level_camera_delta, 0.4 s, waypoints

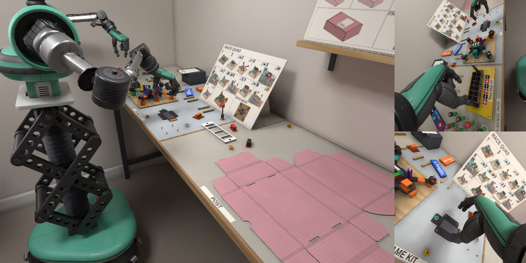R -143 397 1101, 0 100 0, 83 0 56, 71, tips 15 4 125, 24 89 126, 7 89 126, -10 40 66, -21 39 60. L -434 309 1525, 0 100 0, -92 0 38, 21, tips 15 -22 125, 15 -72 126, 6 -43 74, -10 -40 66, -22 -39 60. Base. Camera 494, 0 47 88, 100 1 0

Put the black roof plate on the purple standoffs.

R506552486499510499499t500501500i500500500m500500500r500500500l500500500 L500500500500500500501t500500500i500500500m500500500r500500500l500500500 B500500500
